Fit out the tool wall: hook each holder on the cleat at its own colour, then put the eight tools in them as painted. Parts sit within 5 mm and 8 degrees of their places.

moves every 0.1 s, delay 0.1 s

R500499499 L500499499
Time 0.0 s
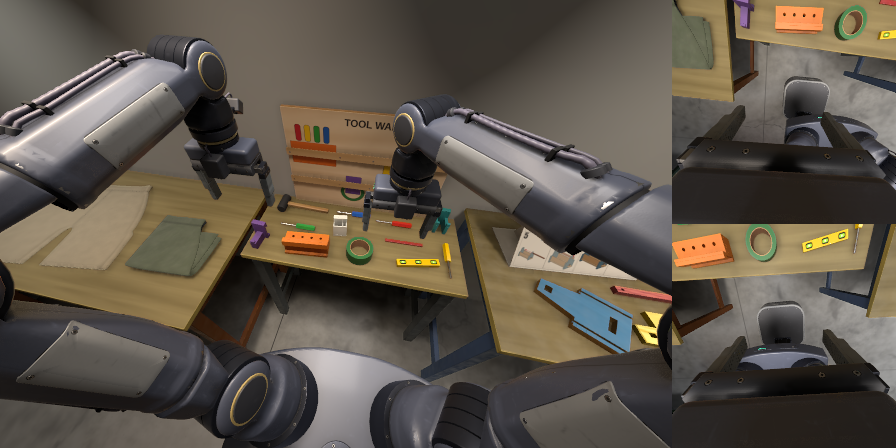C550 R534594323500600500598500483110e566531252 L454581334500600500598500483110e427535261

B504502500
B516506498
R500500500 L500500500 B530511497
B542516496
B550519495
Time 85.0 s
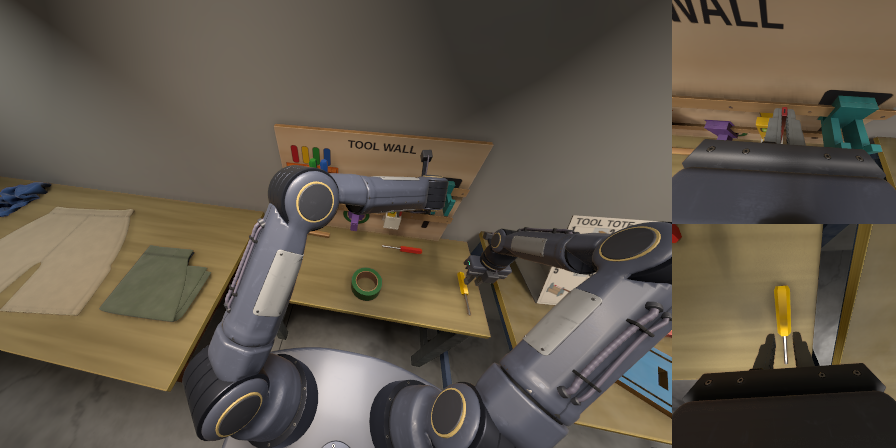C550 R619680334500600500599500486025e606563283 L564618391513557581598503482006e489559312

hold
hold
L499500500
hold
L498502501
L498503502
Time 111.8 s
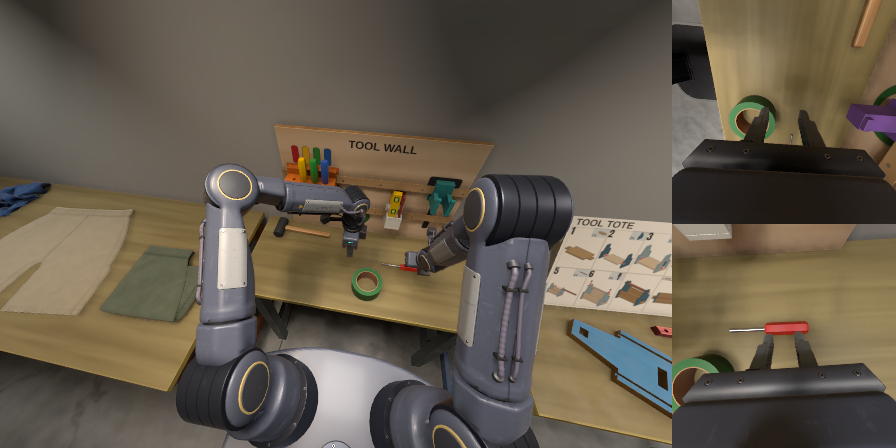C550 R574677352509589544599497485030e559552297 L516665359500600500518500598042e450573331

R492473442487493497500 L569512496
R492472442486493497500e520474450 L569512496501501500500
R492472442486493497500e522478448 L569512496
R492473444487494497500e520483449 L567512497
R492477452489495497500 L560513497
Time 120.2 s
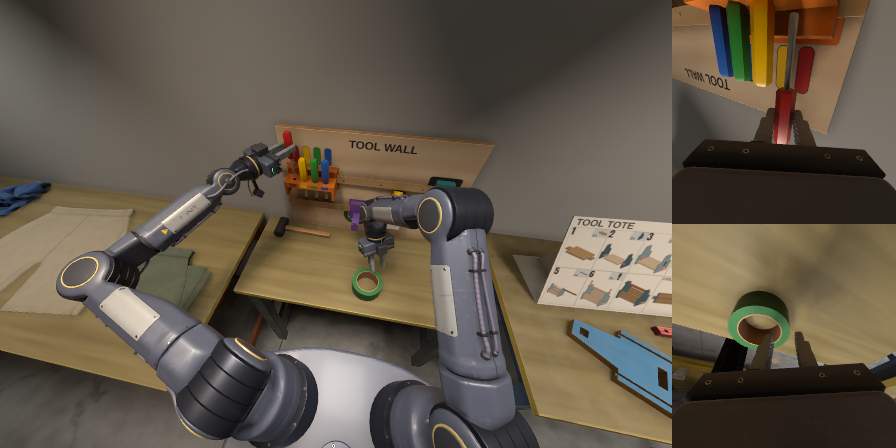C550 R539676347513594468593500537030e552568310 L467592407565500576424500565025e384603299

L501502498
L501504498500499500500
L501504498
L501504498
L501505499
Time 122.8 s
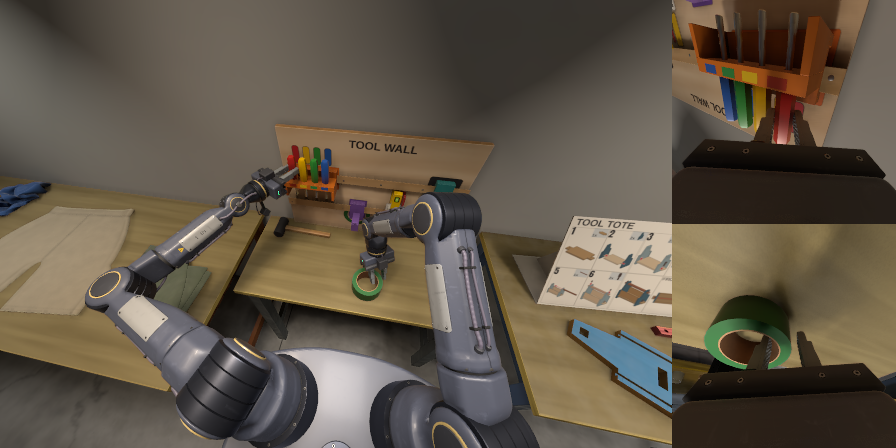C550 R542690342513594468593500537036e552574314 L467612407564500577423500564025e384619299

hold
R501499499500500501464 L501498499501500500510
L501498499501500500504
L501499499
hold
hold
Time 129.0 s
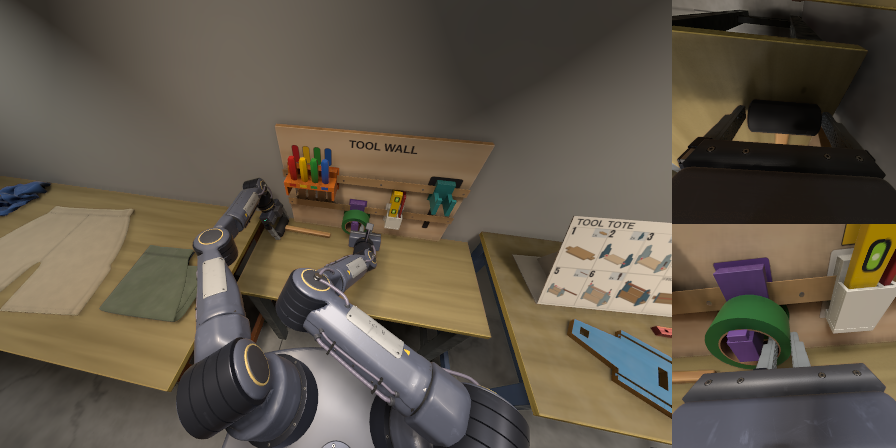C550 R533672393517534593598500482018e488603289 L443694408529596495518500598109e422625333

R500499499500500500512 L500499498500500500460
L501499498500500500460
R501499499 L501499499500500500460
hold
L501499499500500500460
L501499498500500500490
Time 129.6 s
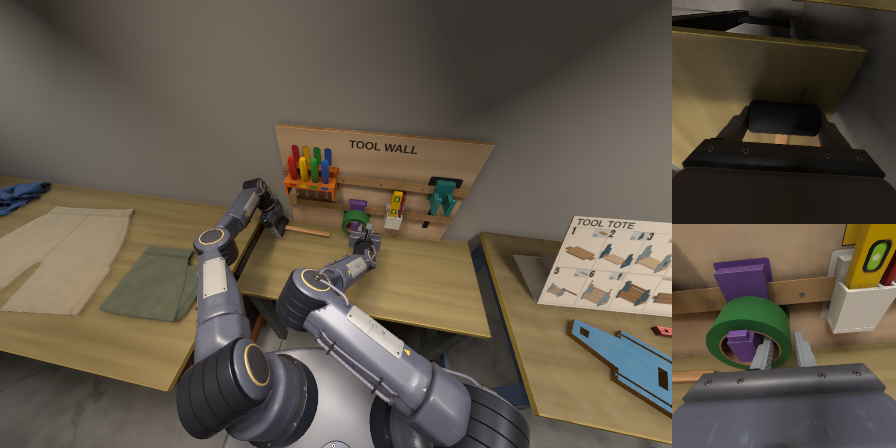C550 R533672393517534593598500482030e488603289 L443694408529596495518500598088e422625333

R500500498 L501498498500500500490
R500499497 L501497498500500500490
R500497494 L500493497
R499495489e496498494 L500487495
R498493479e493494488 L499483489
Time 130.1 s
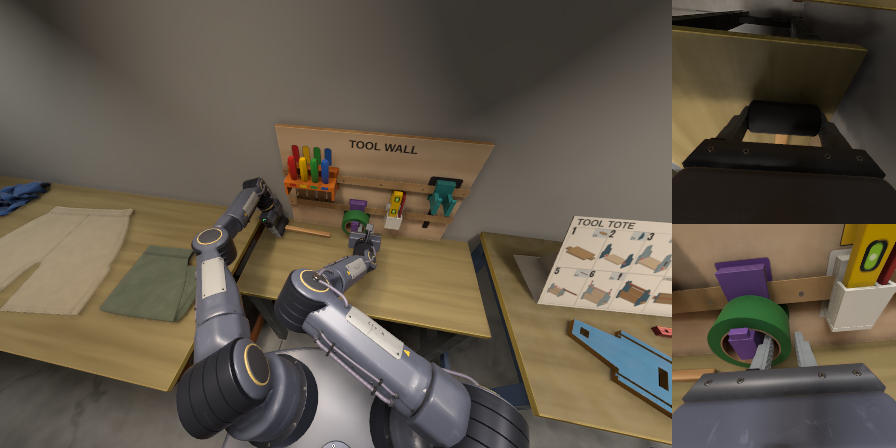C550 R533672392517534593598500482030e488603288 L443692407528596495518500598088e421625333

R498491469e490489481 L499482481501500500500
R503488461498499500500e493479481 L503483473502502501500
R512485455495498501500e501467487 L511482467504504503500
R524483455493498501500e513456497 L524481465507507505500
R537481456490497500500e527446508 L538478466511511507500
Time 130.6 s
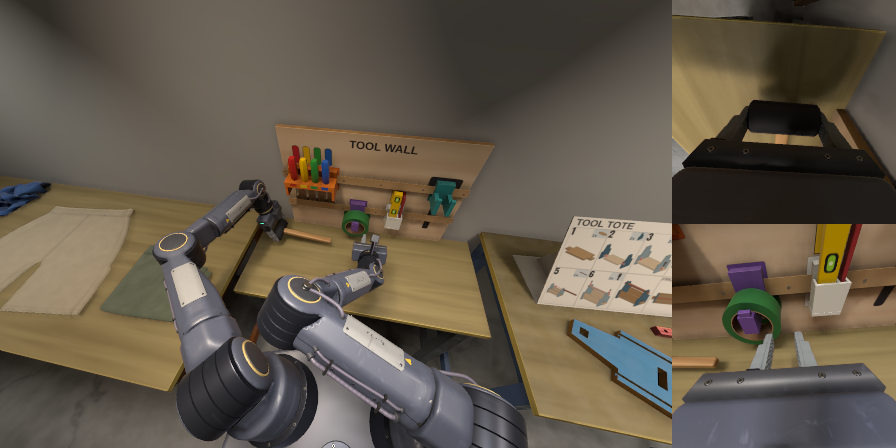C550 R535667375515537592599500483030e485593280 L445685397525597498521497598088e406618324

R545480457488497500500 L548475470513513508500
R549478457488496501500 L555472474514514509500
R549478457488496501500 L557471478515514510500
R550478456487496501500e565442499 L559470481515515510500e525473515
R550478456487496501500e569444487 L558470482515515510500e532476518
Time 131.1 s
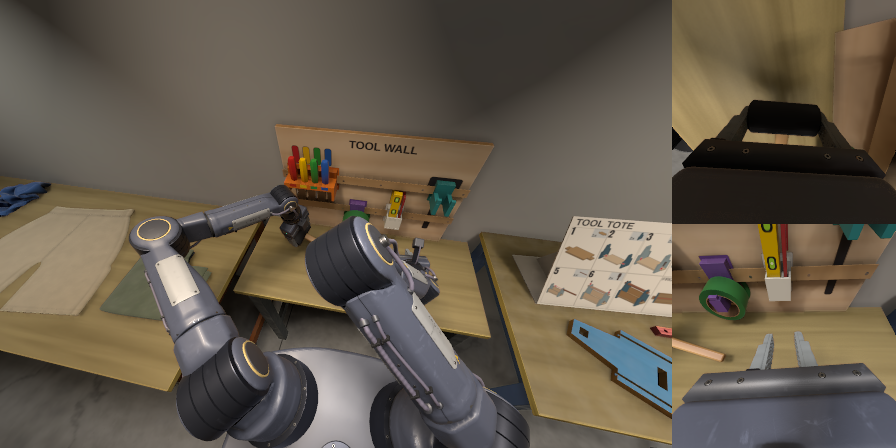C550 R559655350509557582600498491030e507562284 L472671381509597521547477585088e404602322

R550478456487496500500e576446473 L558470482515515510500e539476519
R547479459488497500500e576451460 L556470484514514509500e542478518
R539482465490497500500e565464453 L547475489512511508500e539484515
R534484470491497500500e559474448 L540479492511510507500e537487512
R533485472492498500500e548483449 L539480493510510506500e537489510
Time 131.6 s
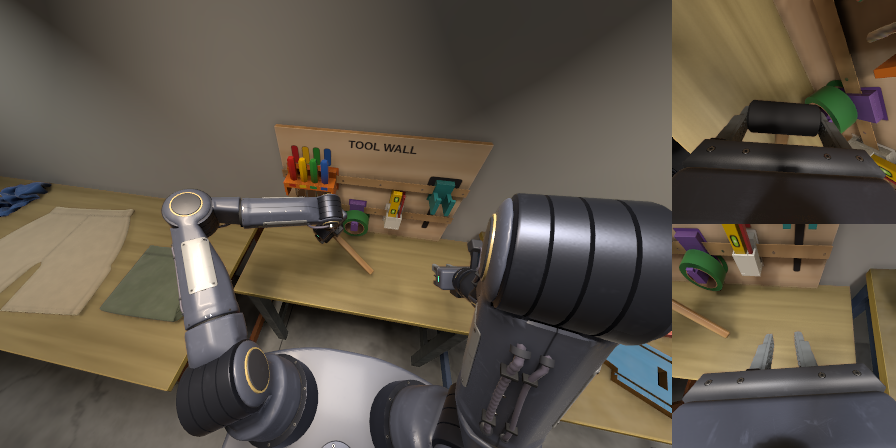C550 R581644328502573568600498499030e544535268 L500656374500589545571469563088e423590331

R533485474492498499500e514493472 L538480495510509506500e537490508
R532485474492498499500e481501503 L537480496510508506500e539491507
R532484472492498500500e473505517 L539479497510509507500e541491505
R538481465490498500500e485505517 L548475496512512508500e549490502
R543479460488497500500 L558470494515514510500e556489499
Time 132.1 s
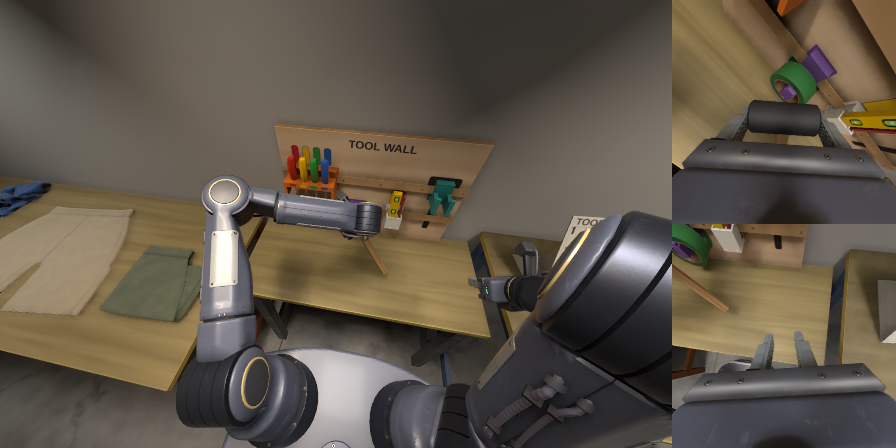C550 R597637315499582558600499504030e550532258 L520647372498580560583468546088e445584335

R540481463489497500500 L562468494516514510500e560488494
R533484470492497500500 L563467494516514510500e559491490
R521489481495498500500 L563467494516515510500e556494487
R510494490497499499500 L563467494517515511500e554495483
L562468494516515511500e550496480
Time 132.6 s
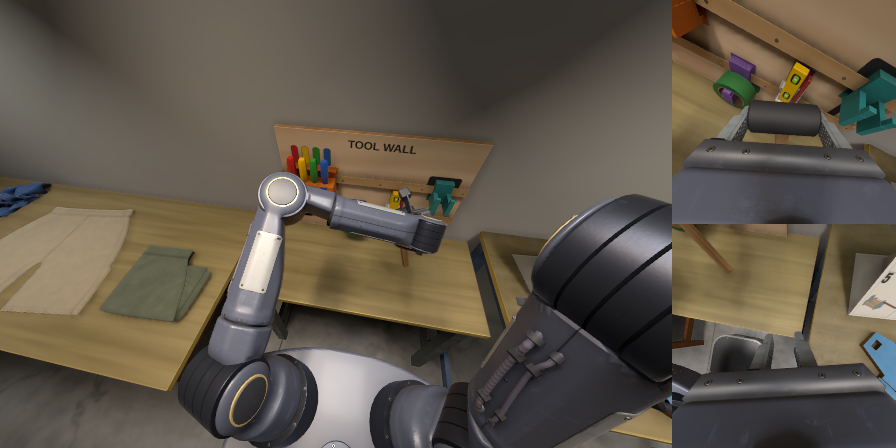C550 R615629298496590543600501509030e552533262 L556629369503557582597480510088e475578331

L560469494515515510500e545498479
L554472496514513508500e539501480
L545477500512511507500e532503483
L532485507508508505500e521506490
L518492512505505503500
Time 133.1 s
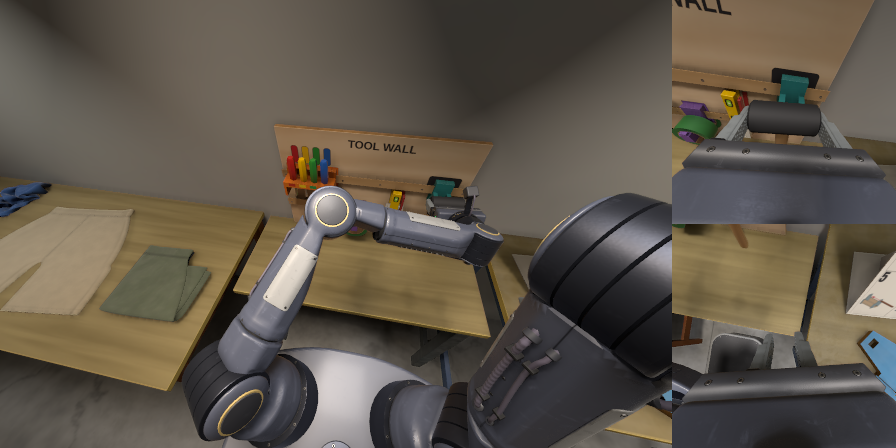C550 R615628298497591542600500509030e552533263 L586615368516536592599498484088e499578320

L507498514
L502501512
L499500508
L499499504
L498499501
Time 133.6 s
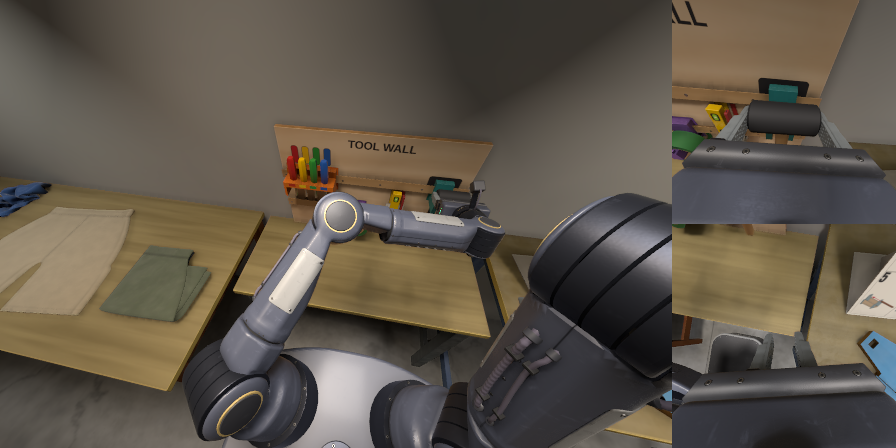C550 R615628298497591542600500509030e552533263 L590615373518534592598500481088e502581319

hold
R499499499
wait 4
R498499499 L498498499
R497499499 L497498500
hold
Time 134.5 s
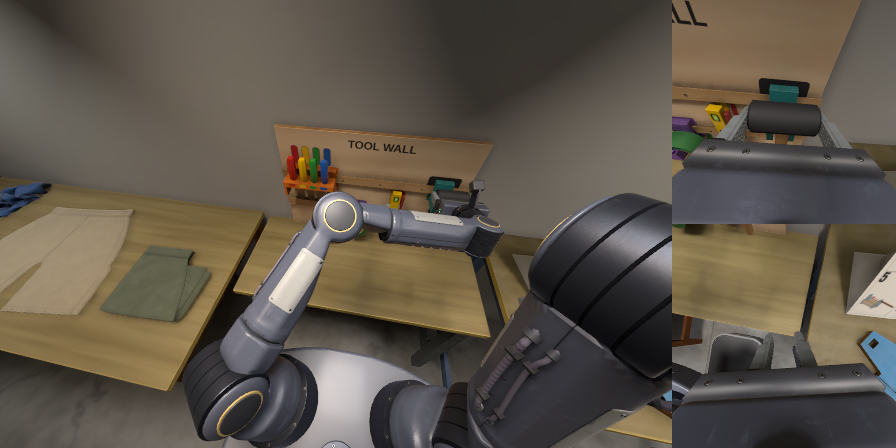C550 R615628298497591542600500509030e552533263 L589615374518534592598500481088e502581320

L498499499
hold
hold
L499498501
L500499505
L501499511501499501500
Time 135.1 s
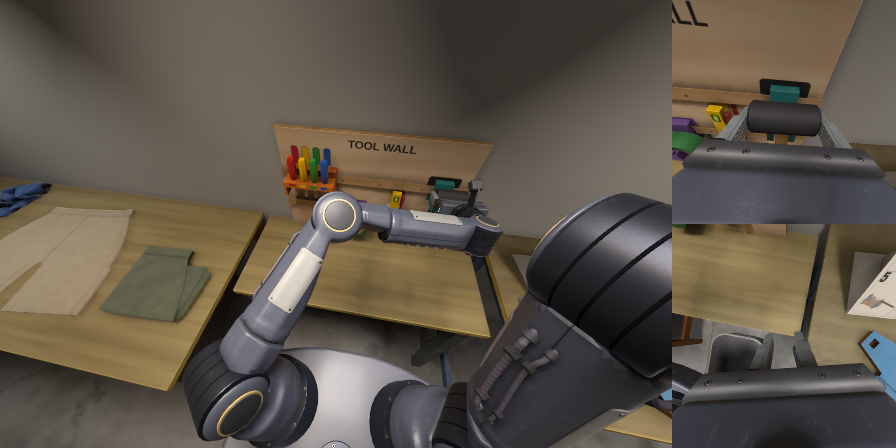C550 R615628298496591542600500509030e551533263 L589615374518534592598500482088e502581320

L501499515
L502499517
L501499518
L502501516
L501502514
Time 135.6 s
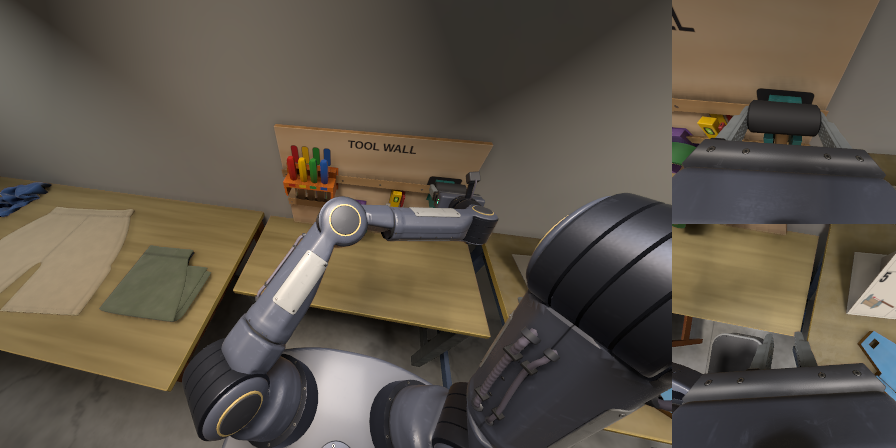C550 R615628298497591542600500509030e551533263 L591615384516534593598501483088e504584320

L500505508
L499508502
L499509500
L499509499
L499506499
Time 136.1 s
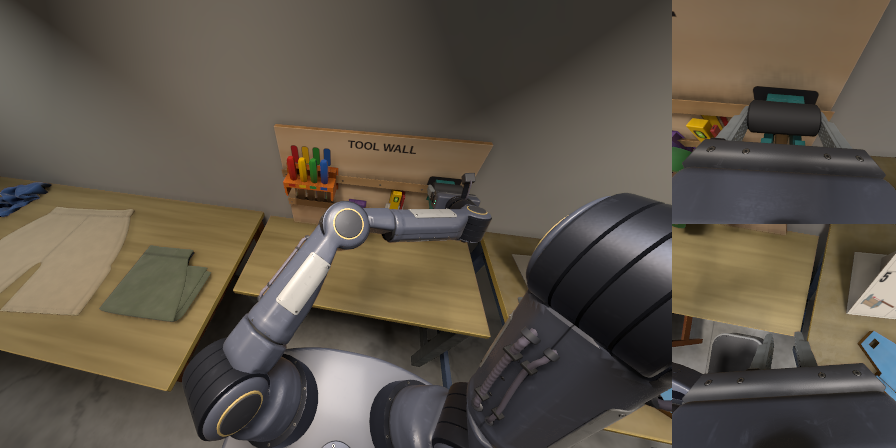C550 R615628298497591542600500509030e551533263 L591620387516534593598501482088e505587320

L498503499
L498501499
hold
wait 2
R498498499500500500530 L499498499500500499511
hold
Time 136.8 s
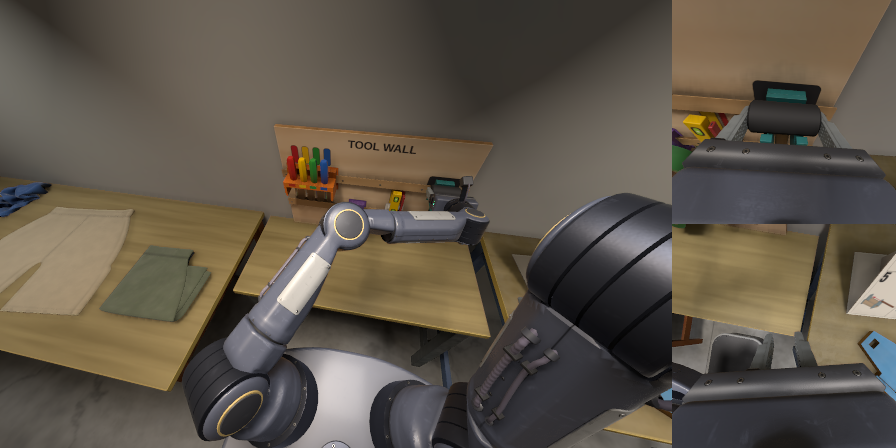C550 R615628298497591542600500509030e551533263 L591622387516534593598501482088e505588321

R499499500
hold
R499499499 L499499498
hold
hold
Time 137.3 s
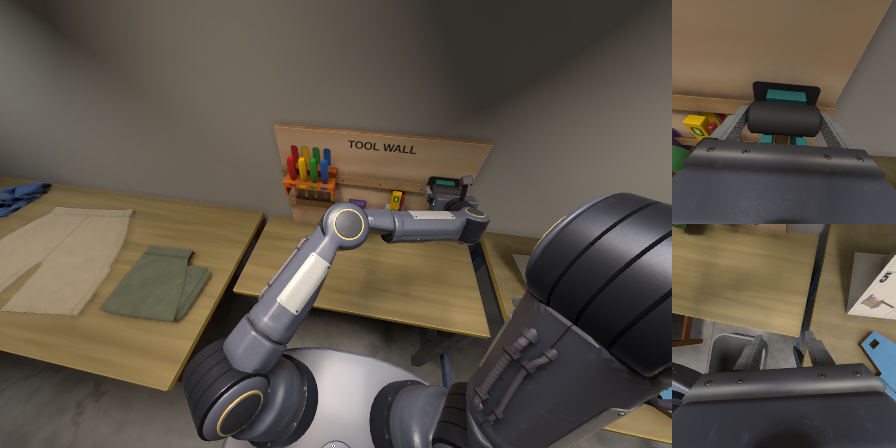C550 R615628298496591542600500509060e551533263 L591621387517534593598500482099e505588321

L498499498
L498497494
L497495489
L495493480
L493491469e493488500
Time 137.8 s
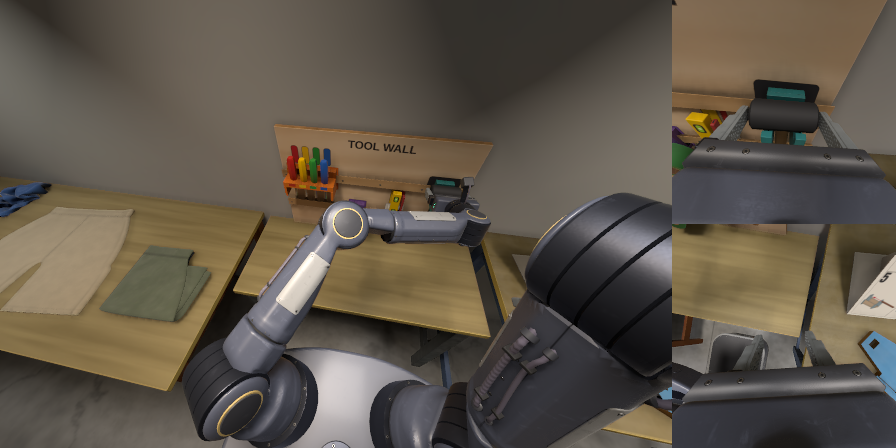C550 R615628298496591542600500509060e551533263 L591621385517534593598500482099e505587320

L491489457e493485498
L489488447e494481494
L489489446e497482492
L490490451
L492492463
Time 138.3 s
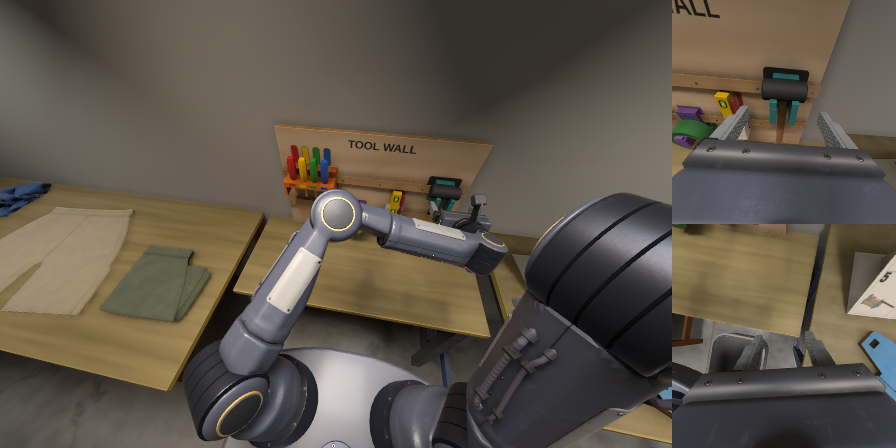C550 R615628298496591542600500509060e551533263 L587616362517533593598500482099e501578319

L495495479
L497498491
hold
L499499498
hold
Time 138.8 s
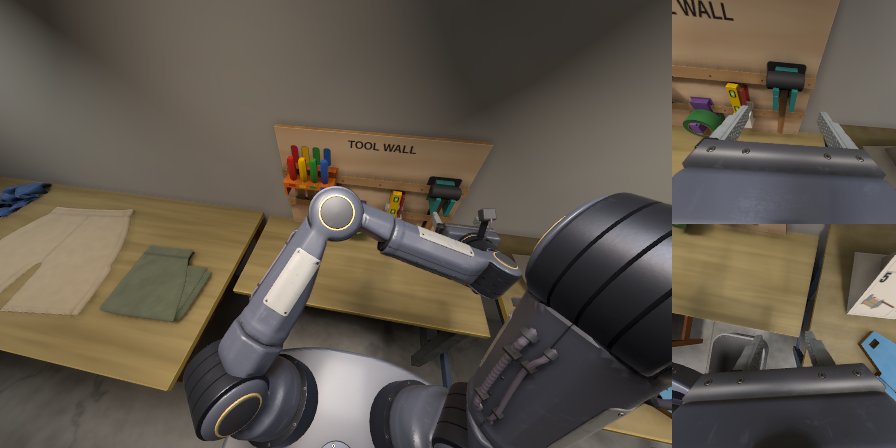C550 R615628298496591542600500509060e551533263 L585614351517534593598500482099e501574316

hold
hold
hold
hold
hold
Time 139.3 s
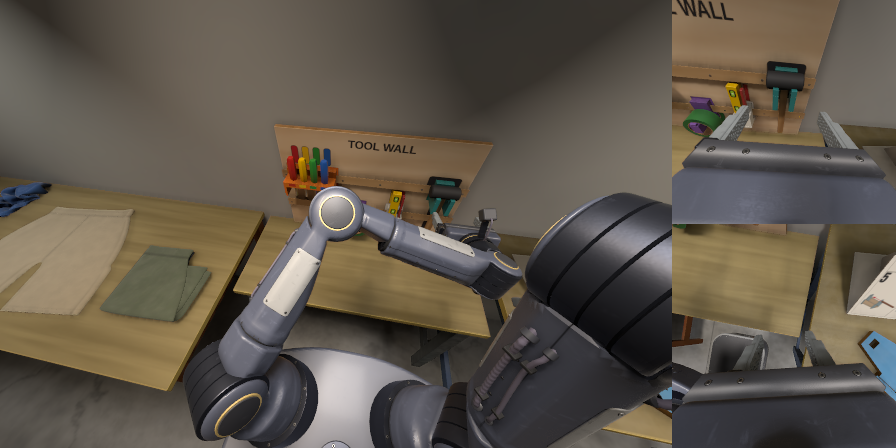C550 R615628298496591542600500509060e551533263 L585614351517534593598500482099e502574316

hold
hold
hold
hold
hold
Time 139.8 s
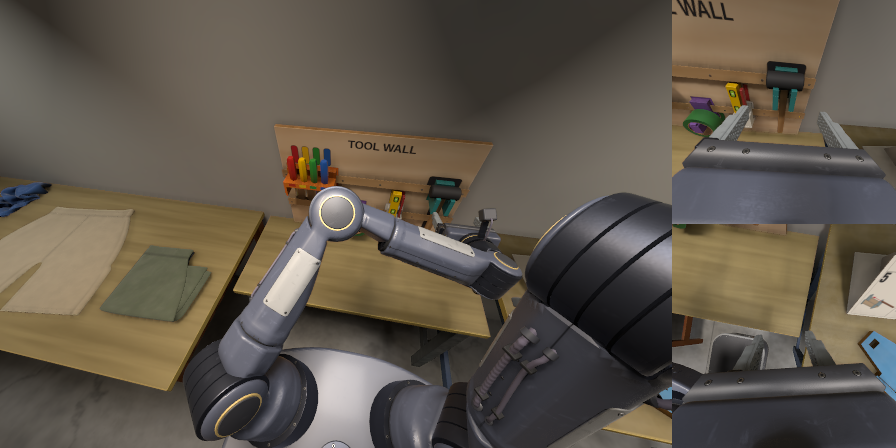C550 R615628298496591542600500509060e551533263 L585614351517534593598500482099e502574316

done
